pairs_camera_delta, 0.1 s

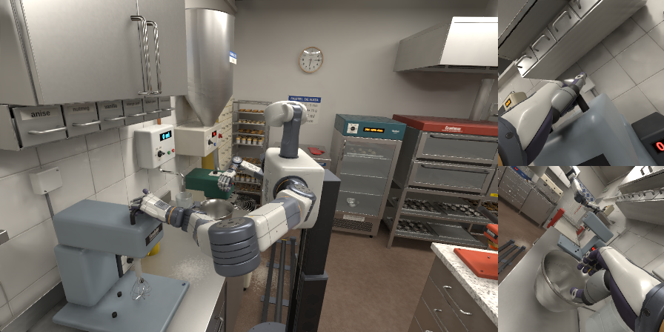R -140 149 1471, -24 96 -15, -24 -20 -95, 40, tips 15 19 124, 21 74 125, 4 74 125, -12 75 122, -28 77 109. L -390 161 820, -86 41 32, 48 86 19, 0, tips 64 -96 80, 22 -50 74, 5 -50 75, -12 -47 70, -29 -51 76. Base. Camera 845, 5 -94 -32

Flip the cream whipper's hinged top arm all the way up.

R: position x=+0 y=+11 z=+9 rotation rx=-0.1 ry=-1.6 rz=+0.0 thumb thumb_x=+0 thumb_y=+0 thumb_z=+0 index index_x=+0 index_y=+0 index_z=+0 middle middle_x=+0 middle_y=+0 middle_z=+0 ring ring_x=+0 ring_y=+0 ring_z=+0 little little_x=+0 little_y=+0 little_z=+0 | L: position x=+0 y=-1 z=-1 rotation rx=+0.0 ry=-0.1 rz=+0.0 thumb thumb_x=-4 thumb_y=-2 thumb_z=-1 index index_x=+0 index_y=+0 index_z=-2 middle middle_x=+0 middle_y=+1 middle_z=-2 ring ring_x=-1 ring_y=+0 ring_z=-1 little little_x=+0 little_y=+1 little_z=-2 | base forward=+0 left=+0 turn_left=+0.0
